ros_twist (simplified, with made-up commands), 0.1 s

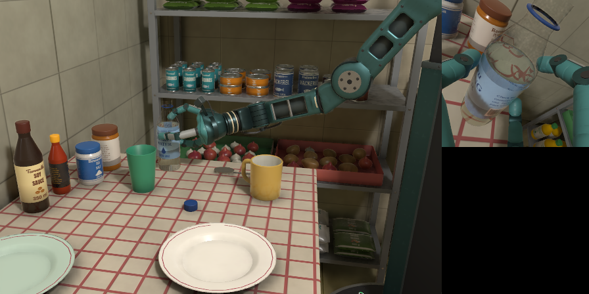R 437 -537 110, 50 -84 -21, -86 -51 0, 73, tips 0 -53 153, 31 18 153, -39 23 153. Camera 1057 420 496, -60 -72 -36, -77 64 1

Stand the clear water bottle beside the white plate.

twist: {linear: {x: 0.001, y: -0.001, z: 0.003}, angular: {x: 0.00, y: 0.00, z: 0.00}}
gripper: {position: 0.040}
thumb: {thumb_x: 0.000, thumb_y: 0.061, thumb_z: -0.010}
index: {index_x: -0.065, index_y: -0.033, index_z: -0.030}
middle: {middle_x: 0.067, middle_y: -0.034, middle_z: -0.020}
